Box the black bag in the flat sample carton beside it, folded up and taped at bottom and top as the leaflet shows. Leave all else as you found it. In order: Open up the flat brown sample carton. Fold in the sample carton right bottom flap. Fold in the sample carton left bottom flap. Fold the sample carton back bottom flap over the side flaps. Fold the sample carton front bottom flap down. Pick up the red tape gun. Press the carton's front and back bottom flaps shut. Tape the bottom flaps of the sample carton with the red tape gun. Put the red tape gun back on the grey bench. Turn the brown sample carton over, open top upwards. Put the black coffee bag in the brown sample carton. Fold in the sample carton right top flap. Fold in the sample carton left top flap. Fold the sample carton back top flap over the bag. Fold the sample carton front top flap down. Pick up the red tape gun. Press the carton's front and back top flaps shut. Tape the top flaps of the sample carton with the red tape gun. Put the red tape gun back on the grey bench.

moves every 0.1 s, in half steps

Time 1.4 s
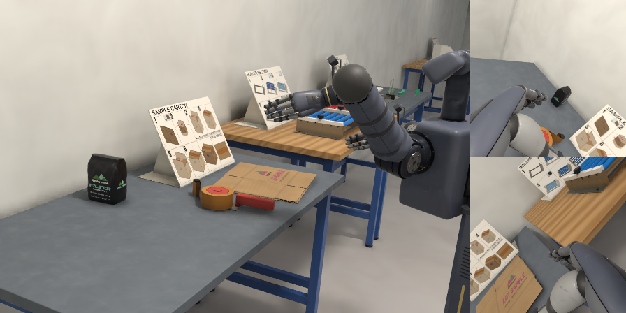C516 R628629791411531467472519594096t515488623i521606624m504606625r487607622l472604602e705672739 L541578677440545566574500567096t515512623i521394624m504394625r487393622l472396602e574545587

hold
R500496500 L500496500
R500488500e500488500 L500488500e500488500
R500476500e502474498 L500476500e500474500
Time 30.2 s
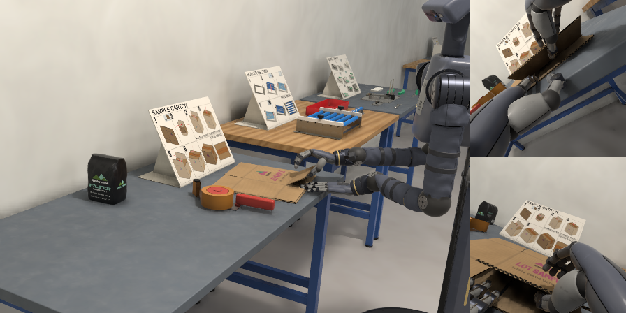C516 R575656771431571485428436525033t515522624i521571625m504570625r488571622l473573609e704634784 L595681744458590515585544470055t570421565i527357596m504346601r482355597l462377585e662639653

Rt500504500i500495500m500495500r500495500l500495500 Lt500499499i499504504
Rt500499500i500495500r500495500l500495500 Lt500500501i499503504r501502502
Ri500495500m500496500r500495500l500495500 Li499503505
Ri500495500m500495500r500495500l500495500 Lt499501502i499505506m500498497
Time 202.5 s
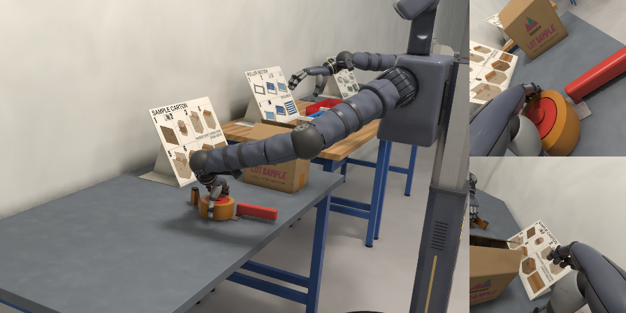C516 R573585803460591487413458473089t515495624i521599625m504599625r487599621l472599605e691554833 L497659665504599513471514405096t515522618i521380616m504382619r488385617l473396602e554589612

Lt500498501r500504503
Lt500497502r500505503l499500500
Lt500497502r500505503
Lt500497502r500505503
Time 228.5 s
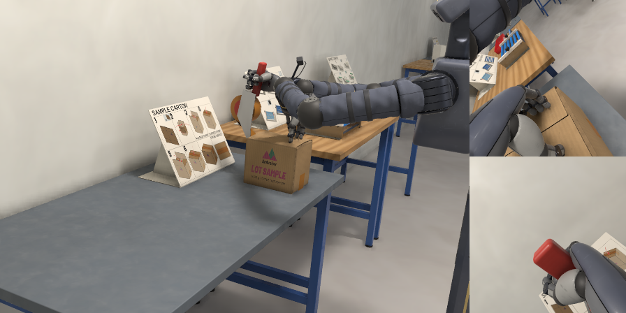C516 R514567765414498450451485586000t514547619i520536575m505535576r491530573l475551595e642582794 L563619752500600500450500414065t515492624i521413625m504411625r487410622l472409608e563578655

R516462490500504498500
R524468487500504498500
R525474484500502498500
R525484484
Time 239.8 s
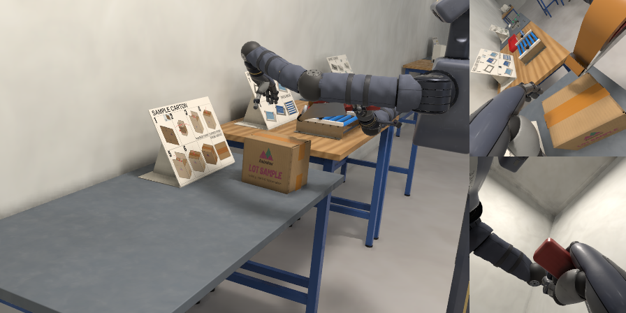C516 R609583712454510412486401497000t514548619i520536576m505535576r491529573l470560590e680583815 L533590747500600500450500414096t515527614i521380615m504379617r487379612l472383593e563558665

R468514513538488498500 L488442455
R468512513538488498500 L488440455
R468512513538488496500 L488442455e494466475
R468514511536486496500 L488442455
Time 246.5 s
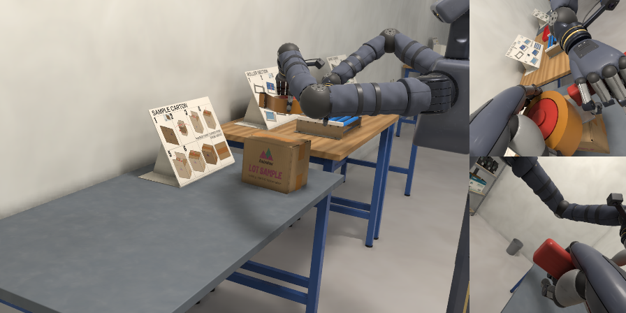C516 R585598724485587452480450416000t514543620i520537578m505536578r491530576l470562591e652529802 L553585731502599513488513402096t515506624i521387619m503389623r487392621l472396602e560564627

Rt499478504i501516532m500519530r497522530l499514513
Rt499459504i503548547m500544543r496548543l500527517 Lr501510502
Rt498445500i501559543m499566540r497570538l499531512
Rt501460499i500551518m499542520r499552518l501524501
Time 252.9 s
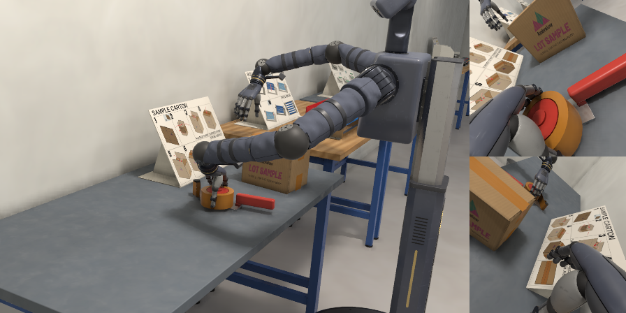C516 R524617824500600500447500415093t515493624i521601625m504601625r488602621l472601604e607546830 L496658687503599513475513404096t514506624i521388619m504388623r488393622l472396602e544590613

Lt499492501i499505502m500505501r500503501l500499500
Lt500501500i500499500m500499500r500499500
L500498500500500500500t500502500i500498498m500498498r500498499l500498499
Lt500503500i500498498m501497498r500497498l500497498
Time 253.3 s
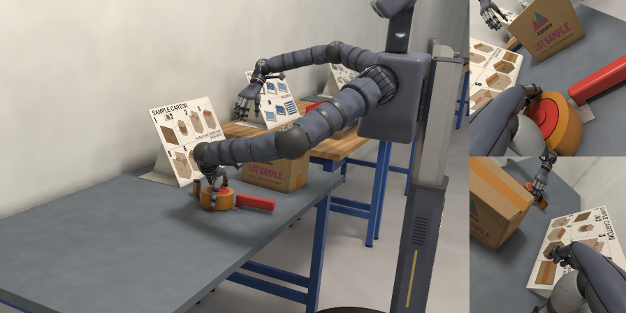C516 R524617824500600500447500415093t515493624i521601625m504601625r488602621l472601604e607546830 L496659687503599513475514404096t514510623i521385618m503386622r487391621l472394601e544590613

Lt500502500i500497497m500496497r500496497l500496497
Lt500511495i500486489m501489491r501491494l500490492
Lt505520488m500489491r501491494
Lt502518489i500490493m500494495r500492494
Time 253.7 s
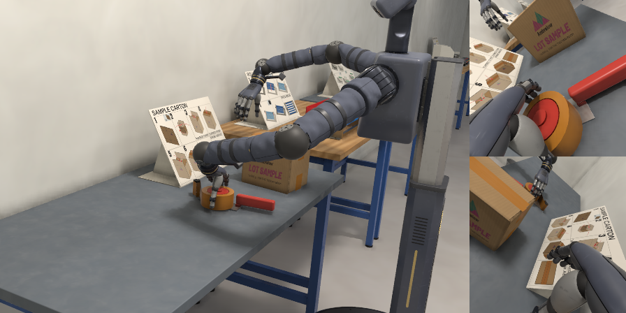C516 R524617824500600500447500415093t515493624i521601625m504601625r488602621l472601604e607546830 L496659687503599513475514404096t517525617i521372608m504376614r488382615l473386595e544590613

Lt500508494i500498499m500501501
Lt497500499i500502503m500504503l499497497
Lt498497501i500505504r500499500
Lt500498501i500506505
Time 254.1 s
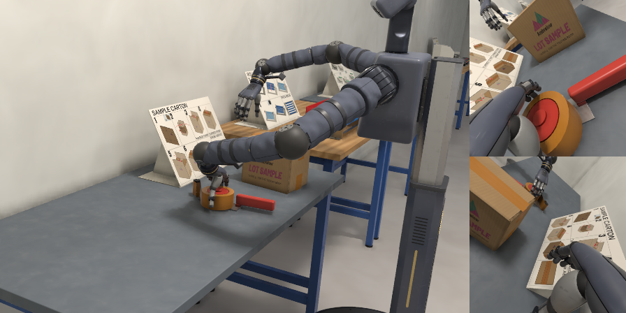C516 R524617824500600500447500415093t515493624i521601625m504601625r488602621l472601604e607546830 L496659687503599513475514404096t515528613i521374610m504379616r487379612l472385594e544590613

Li500506505
hold
hold
hold
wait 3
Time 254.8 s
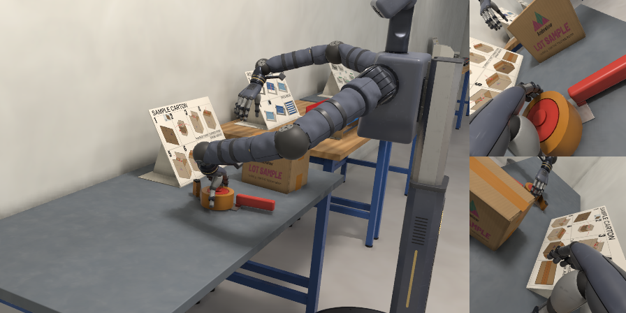C516 R524617824500600500447500415093t515493624i521601625m504601625r488602621l472601604e607546830 L496659687503599513475514404096t515527614i521379615m504379616r488378613l472385594e544590613

L498500498
hold
hold
hold
R531472503495508503500 L500458502e497476486
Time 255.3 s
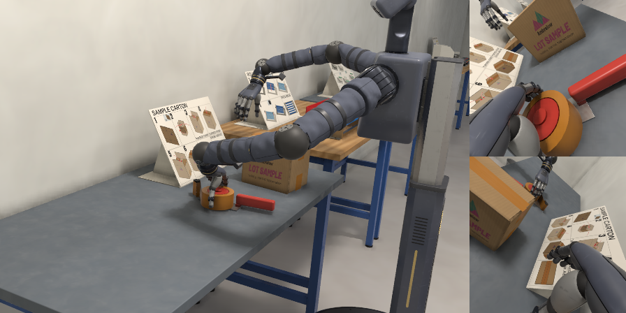C516 R524617824500600500447500415093t515493624i521601625m504601625r488602621l472601604e607546830 L496659687503599513475514404096t515527614i521379615m504379616r488378613l472385594e544590613

R563446509490514508500 L500416500e497458476
R576434512486516511500e613480547 L504398499e499456476
R576434512486516509500e612492537 L506400499502498500500e503460475
R572438509488516509500 L507406486506488499500
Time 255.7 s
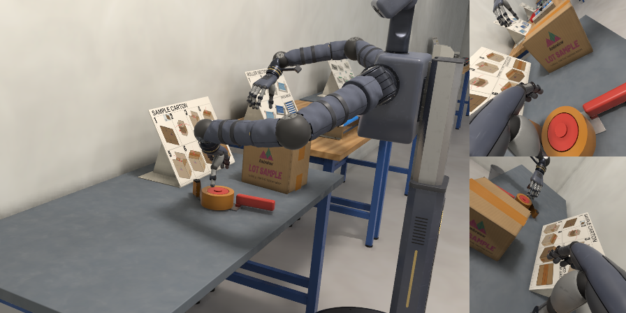C516 R539604826492599492438489423093t515493624i521601625m504601625r488602621l472601604e630541839 L496638687503599514476514404096t515527614i521379615m504379616r488379613l472385594e544581607

R568446504488518509500 L511410473510478500500
R572460495488522511500 L517412466514474499500
R575472488488526513500e624538508 L521410465514472499500
R577478485488528513500e622548498 L521408467514472499500
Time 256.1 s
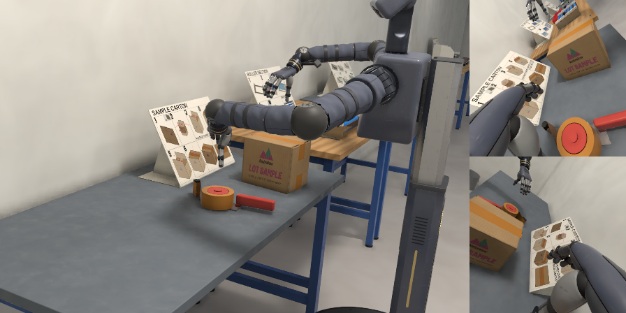C516 R554594825481597486427477436093t515493624i521601625m504601625r488602621l472601604e656545842 L499618680500597523495523403096t515527614i521379615m504379616r488379613l472385594e553570594

R575480488488528513500 L519412467514472499500
R570480485488526513500 L517414466514472499500
R566482484488524513500 L516418468514474499500
R541488489493516508500 L510450479510484498500
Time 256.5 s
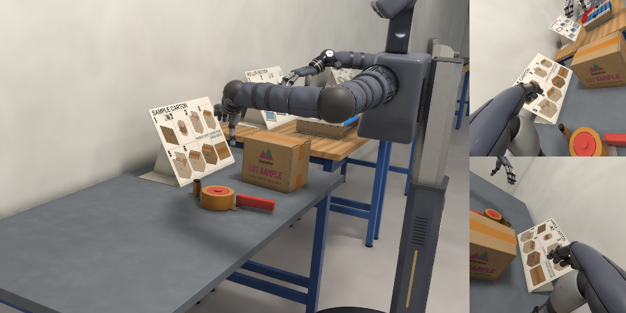C516 R569590822468593483419464454093t515493624i521601625m504601625r488602621l472601604e681558837 L503599674494594532515533407096t515527614i521379615m504379616r488379613l472385594e567557584

L503484495504494499500
hold
R494502501
hold
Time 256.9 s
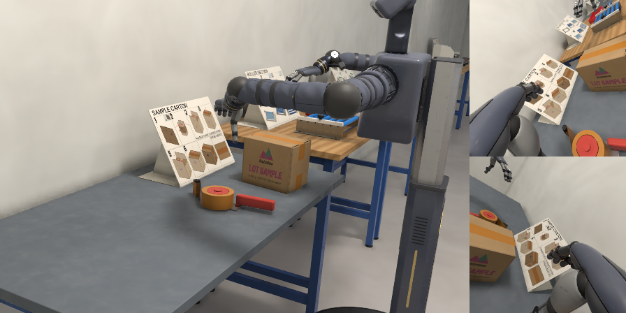C516 R570589821467593483418463457093t515493624i521601625m504601625r488602621l472601604e684559836 L503597673494594534518534408096t515527614i521379615m504379616r488379613l472385594e568555583

L503498497
R504498499
R502500502
hold
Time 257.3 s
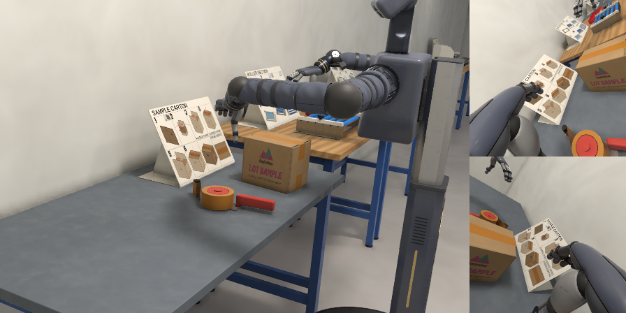C516 R571589821467593483418463457093t515493624i521601625m504601625r488602621l472601604e684559836 L504597673493594534518534408096t515527614i521379615m504379616r488379613l472385594e568555583

hold
hold
hold
hold
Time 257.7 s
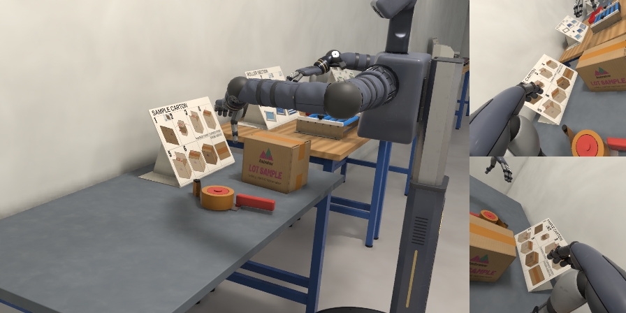C516 R571589821467593483418463457093t515493624i521601625m504601625r488602621l472601604e684559836 L504597673494594534518534408096t515527614i521379615m504379616r488379613l472385594e568555583

hold
hold
hold
hold
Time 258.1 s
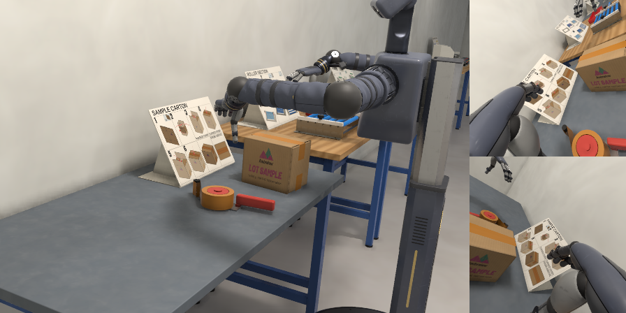C516 R571589821467593483418463457093t515493624i521601625m504601625r488602621l472601604e684559836 L504597673494594534518534408096t515527614i521379615m504379616r488379613l472385594e568555583

hold
hold
hold
hold
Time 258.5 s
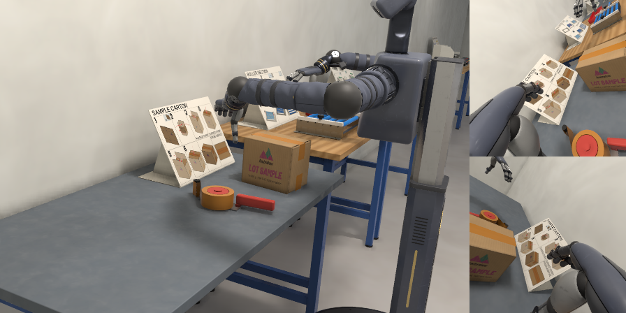C516 R571589821467593483418463457093t515493624i521601625m504601625r488602621l472601604e684559836 L504597673494594534518534408096t515527614i521379615m504379616r488379613l472385594e568555583

done
